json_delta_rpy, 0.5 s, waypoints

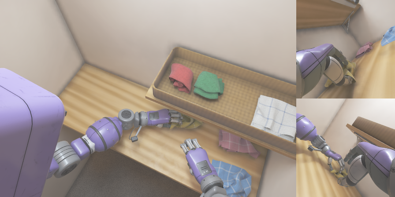R 409 -210 974, 36 35 -87, 62 61 50, 52, tips 14 13 124, 21 80 126, 4 80 125, -13 80 122. L 557 -111 835, 36 -56 -75, -40 63 -66, 37, tips 15 -21 124, 21 -73 125, 4 -74 125, -13 -73 122. Base. Camera 183 -213 1748, 42 26 -87, 44 -90 -5

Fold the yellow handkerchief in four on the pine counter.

{"right": {"position": {"x": 0.1, "y": 0.1, "z": 0.1}, "thumb": {"thumb_x": 0.1, "thumb_y": -0.3, "thumb_z": 0.0}, "index": {"index_x": 0.0, "index_y": 0.2, "index_z": 0.0}, "middle": {"middle_x": 0.1, "middle_y": -0.7, "middle_z": 0.0}, "ring": {"ring_x": 0.0, "ring_y": 0.2, "ring_z": 0.0}}, "left": {"position": {"x": -2.7, "y": 2.0, "z": -3.9}, "rotation": {"roll": 1.3, "pitch": 0.7, "yaw": 0.0}, "grip": 0.32, "thumb": {"thumb_x": 0.0, "thumb_y": -4.1, "thumb_z": 0.0}, "index": {"index_x": 0.0, "index_y": 4.3, "index_z": 0.0}, "middle": {"middle_x": 0.0, "middle_y": 5.3, "middle_z": 0.0}, "ring": {"ring_x": 0.0, "ring_y": 8.0, "ring_z": 0.0}}, "base": {"forward": -0.2, "left": 0.0, "turn_left": 0.0}}
